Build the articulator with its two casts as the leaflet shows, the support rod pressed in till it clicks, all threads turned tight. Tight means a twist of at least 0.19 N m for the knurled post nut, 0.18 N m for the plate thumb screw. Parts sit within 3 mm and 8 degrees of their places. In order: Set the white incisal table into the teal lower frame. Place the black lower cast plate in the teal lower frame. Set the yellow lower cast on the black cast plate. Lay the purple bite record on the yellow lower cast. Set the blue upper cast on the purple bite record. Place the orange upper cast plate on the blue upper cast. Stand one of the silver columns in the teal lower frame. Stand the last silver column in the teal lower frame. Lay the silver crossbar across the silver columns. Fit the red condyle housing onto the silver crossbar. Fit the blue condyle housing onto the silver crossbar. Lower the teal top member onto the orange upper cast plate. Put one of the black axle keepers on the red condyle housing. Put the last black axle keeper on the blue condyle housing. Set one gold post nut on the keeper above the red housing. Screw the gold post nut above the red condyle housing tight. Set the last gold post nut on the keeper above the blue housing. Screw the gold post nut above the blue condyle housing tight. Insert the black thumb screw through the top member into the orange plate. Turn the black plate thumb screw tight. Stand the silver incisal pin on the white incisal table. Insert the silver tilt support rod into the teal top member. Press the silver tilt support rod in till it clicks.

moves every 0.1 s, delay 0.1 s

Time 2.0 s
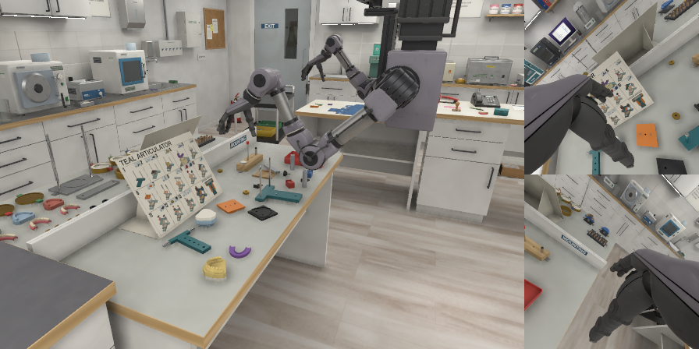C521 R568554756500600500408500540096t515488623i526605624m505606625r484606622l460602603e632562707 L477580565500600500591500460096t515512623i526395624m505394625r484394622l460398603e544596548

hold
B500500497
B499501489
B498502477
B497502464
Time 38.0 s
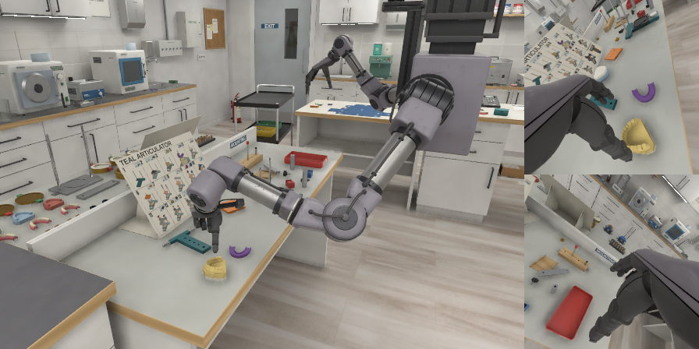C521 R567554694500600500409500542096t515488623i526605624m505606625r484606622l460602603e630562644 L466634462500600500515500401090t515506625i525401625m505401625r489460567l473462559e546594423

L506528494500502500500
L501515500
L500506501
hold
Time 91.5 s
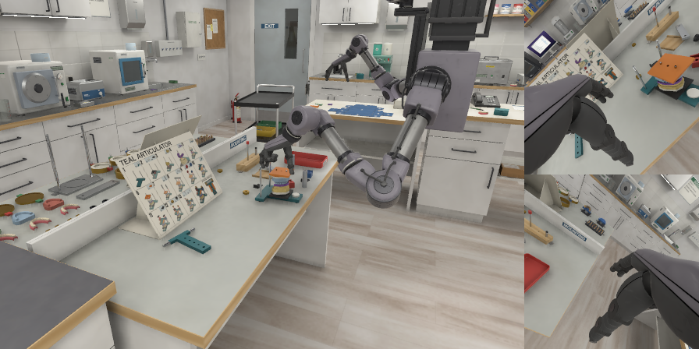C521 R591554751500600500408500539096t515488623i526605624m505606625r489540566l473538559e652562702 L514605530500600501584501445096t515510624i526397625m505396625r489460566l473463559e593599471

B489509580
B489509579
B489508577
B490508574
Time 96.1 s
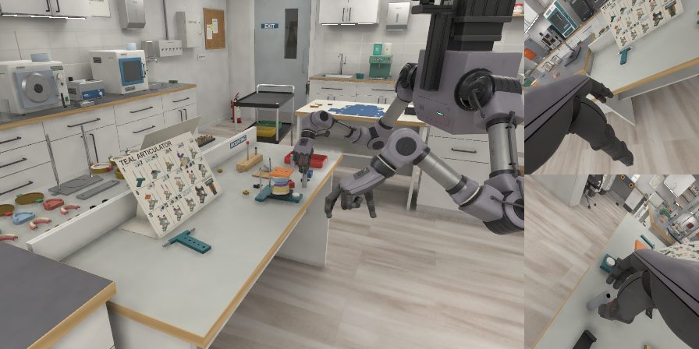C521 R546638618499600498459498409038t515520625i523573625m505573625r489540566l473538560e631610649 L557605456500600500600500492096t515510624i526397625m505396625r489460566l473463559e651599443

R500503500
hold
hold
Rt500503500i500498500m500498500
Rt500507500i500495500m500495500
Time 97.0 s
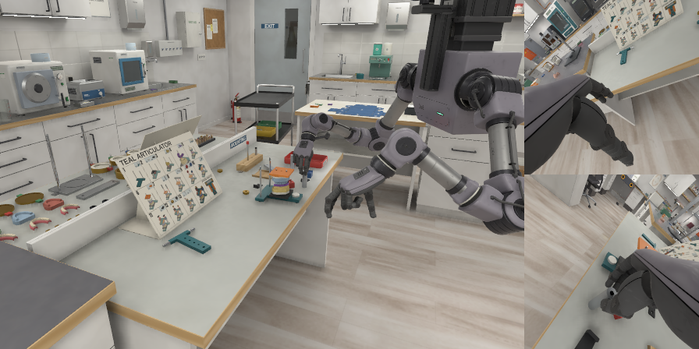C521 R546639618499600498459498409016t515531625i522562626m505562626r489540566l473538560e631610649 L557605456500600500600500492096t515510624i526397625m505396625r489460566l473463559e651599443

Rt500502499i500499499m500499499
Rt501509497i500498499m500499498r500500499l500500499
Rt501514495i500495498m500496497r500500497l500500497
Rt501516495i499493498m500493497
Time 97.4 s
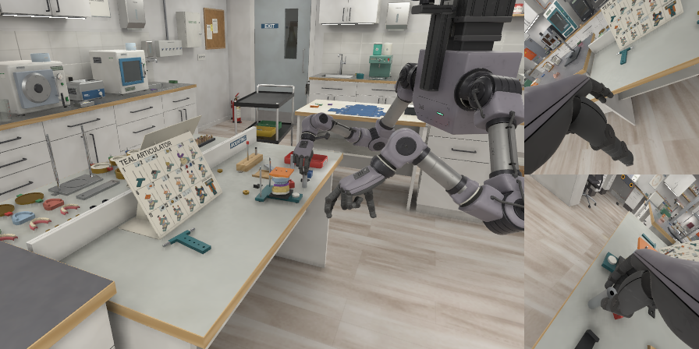C521 R546639618499600498459498409014t515533624i522563625m505562625r489540564l473538558e631610649 L557605456500600500600500492096t515510624i526397625m505396625r489460566l473463559e651599443

Rt501514496r500500497
Ri499492498r500500497l500500498
Rl500500498
Rr500500497l500500498
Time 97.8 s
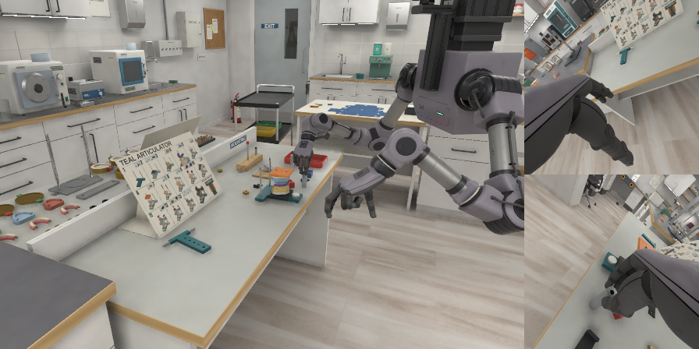C521 R546639618499600498459498409014t515533624i522562626m505562625r489540561l473538555e632610649 L557605456500600500600500492096t515510624i526397625m505396625r489460566l473463559e651599443

Rr500500497l500500498
R500498500
R500487500r500501497l500501498
R500475500
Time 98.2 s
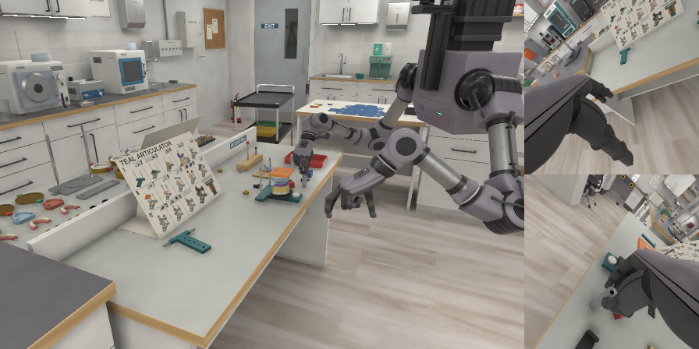C521 R546637618499600498459498409014t515533624i522562626m505562625r489540558l473538554e631610650 L557605456500600500600500492096t515510624i526397625m505396625r489460566l473463559e651599443

R499462501
R500455500r500501499l500501498
R499451500
R499451500
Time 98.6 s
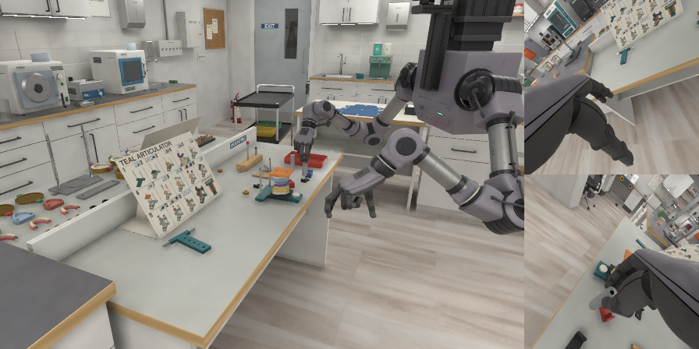C521 R546617618499600498459498409014t515533624i522562626m505562625r488542556l472539551e626604657 L557605456500600500600500492096t515510624i526397625m505396625r489460566l473463559e651599443

R495448499499503501500r500501499l500501499
R488447498498508502500
R475456496495517505500
R463471494492526508500
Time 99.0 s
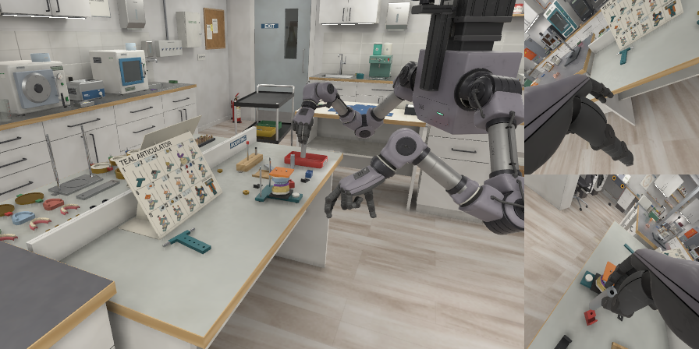C521 R540598617495600496448494415014t515533624i522562626m505562625r488543555l472540550e617597661 L557605456500600500600500492096t515510624i526397625m505396625r489460566l473463559e651599443

R457486492491530509500
R455496492491531510500
R456501492491531510500
R460504493492529509500
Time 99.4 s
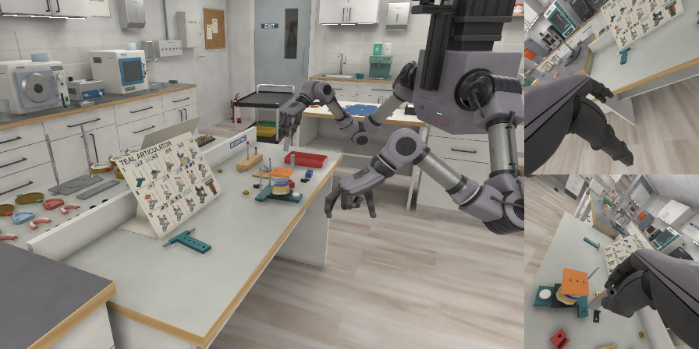C521 R522594614479597488419475446014t515533624i522562626m505562625r488543555l472540550e612606642 L557605456500600500600500492096t515510624i526397625m505396625r489460566l473463559e651599443

R472512495495521507500
R483519497498512504500
R493516499500506502500
hold
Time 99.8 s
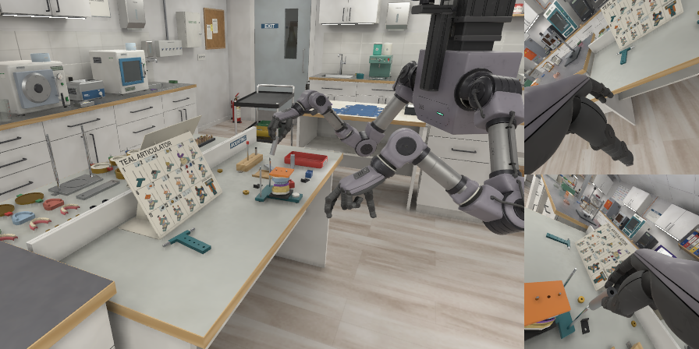C521 R513599612470595488412468465014t515533624i522562626m505562625r488543555l472540550e612611628 L557605456500600500600500492096t515510624i526397625m505396625r489460566l473463559e651599443

R500502500
hold
hold
hold
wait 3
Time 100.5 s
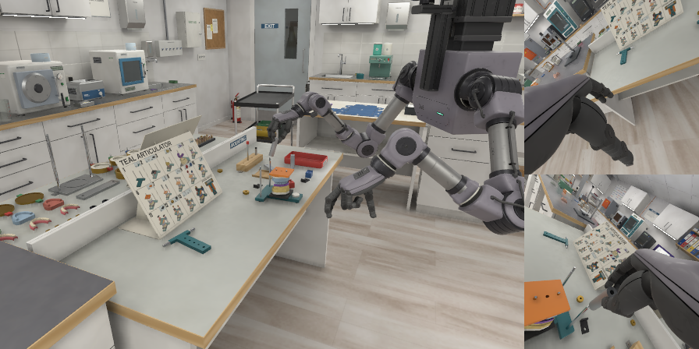C521 R513600612470595488412467466014t515533624i522562626m505562625r488543555l472540550e612611627 L557605456500600500600500492096t515510624i526397625m505396625r489460566l473463559e651599443

R499501500497499500500
R499502500495499500500
R499503500496499500500
hold
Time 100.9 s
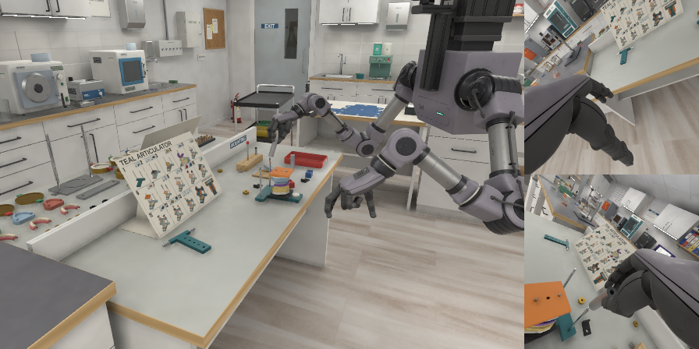C521 R513601612470594483412466466014t515533624i522562626m505562625r488543555l472540550e613611630 L557605456500600500600500492096t515510624i526397625m505396625r489460566l473463559e651599443

R499501500
R499501500
R498501500
R497501499
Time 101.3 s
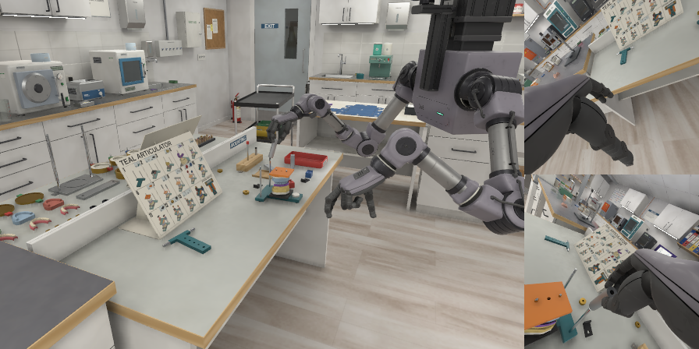C521 R512601612470594483412466466014t515533624i522562626m505562625r488543555l472540550e613611630 L557605456500600500600500492096t515510624i526397625m505396625r489460566l473463559e651599443

R497500499501500499500
R497501499501500498500
R494500498503500493500
R490499496505500487500
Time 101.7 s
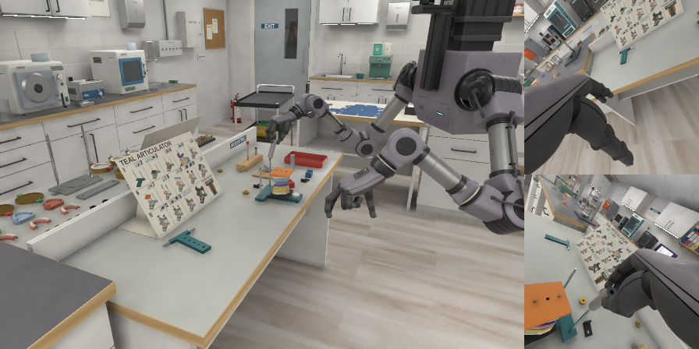C521 R510602611477596486410473465014t515533624i522562626m505562625r488543555l472540550e610610627 L557605456500600500600500492096t515510624i526397625m505396625r489460566l473463559e651599443

R485498494507500482500
R485499494507500480500i499492497m500494499
R491499496505500487500
hold
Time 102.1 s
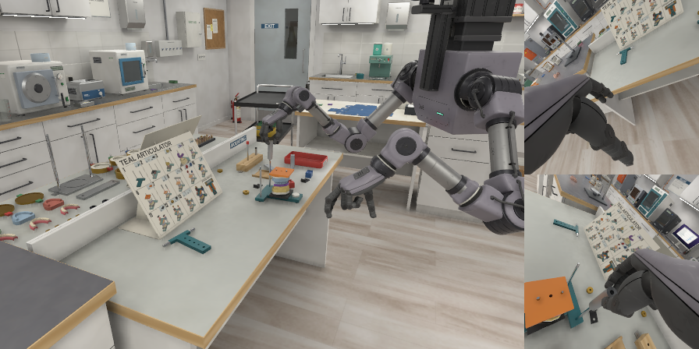C521 R506601610498600494407496464014t515533624i522562625m505562626r488543555l472540550e595601617 L557605456499600500600501492096t515510624i526397625m505396625r489460566l473463559e651599443

R501501500501500499500
hold
hold
R500513500
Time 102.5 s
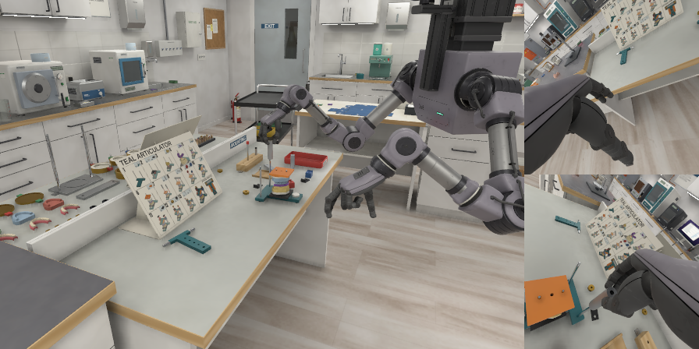C521 R506602610498600495407497464014t515533624i522562625m505562626r488543555l472540550e594601617 L557605456500600500600500492096t515510624i526397625m505396625r489460566l473463559e651599443

R500526500
R500535500
R500536500500500500500
R500537500
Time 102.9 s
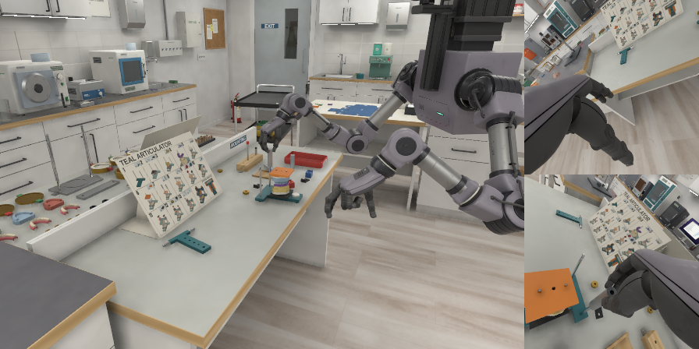C521 R506614610499600495407497464014t515533624i522562625m505562626r488543555l472540550e599605617 L557605456500600500600500492096t515510624i526397625m505396625r489460566l473463559e651599443

R500537500
R500537500501500499500
R499534500
R499528499
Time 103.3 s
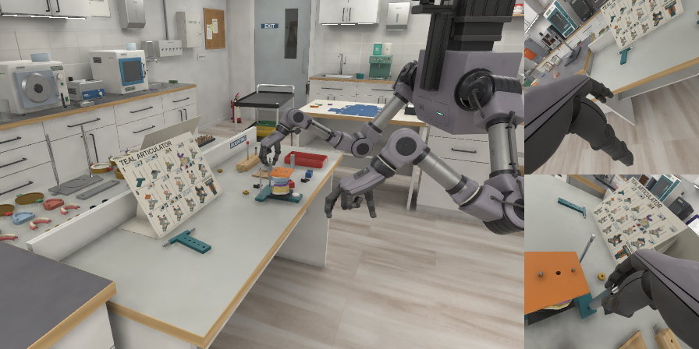C521 R506630610500600496407498464014t515533624i522562625m505561626r488543555l472540550e604608616 L557605456500600500600500492096t515510624i526397625m505396625r489460566l473463559e651599443

R500518500
R500509500
hold
hold
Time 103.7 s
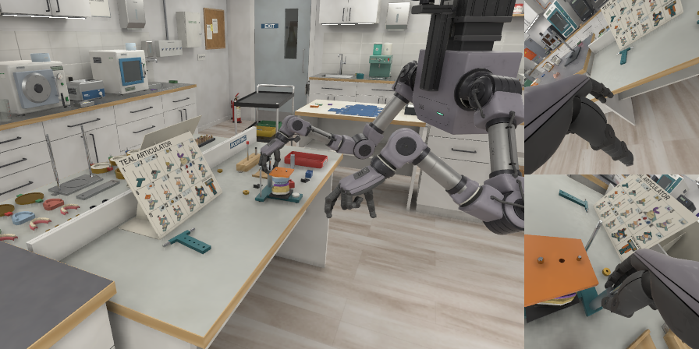C521 R506635610500600496407498464014t515533624i522562625m505561626r488543555l472540550e605609616 L557605456500600500600500492096t515510624i526397625m505396625r489460566l473463559e651599443

Rt502511497i500494499m500496498
R500501500500501500500t500504499i500498499m500499499
Rt500499500i500501500m500501500
R500501500500500500500
R500500500500499500500t500499500i500501500m500501500
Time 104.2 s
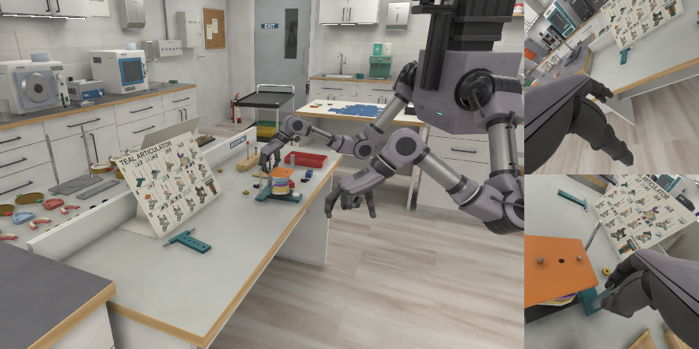C521 R506635609500600496407498464017t515531625i522563625m505562626r488543555l472540550e606609616 L557605456500600500600500492096t515510624i526397625m505396625r489460566l473463559e651599443

R500498500i500501500m500501500
R500486500t500497500i500503500m500503500
R500473500t500493500i501506500m500507500r500499503l500499503
R499463500t500491500i501510500m500509500r500498506l500499504
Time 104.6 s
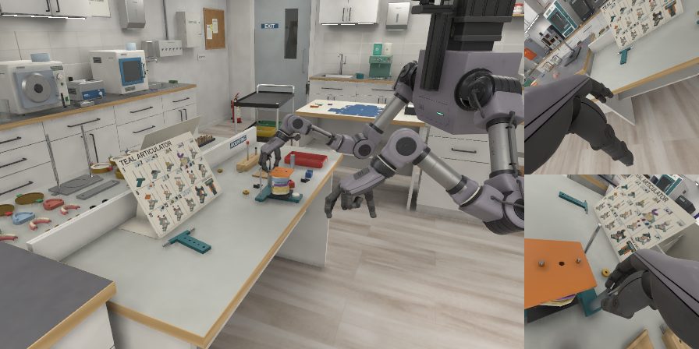C521 R506629609500600496407498464023t515528625i522566625m505566626r488542556l472540551e604608616 L557605456500600500600500492096t515510624i526397625m505396625r489460566l473463559e651599443

R500460502500501500500t500492500m500508500r500497507l500499505
R504463510500505500500i500504500r500498506l500499505
R510471522500510500500r500500505l500499504
R521489542501520499500l500499504
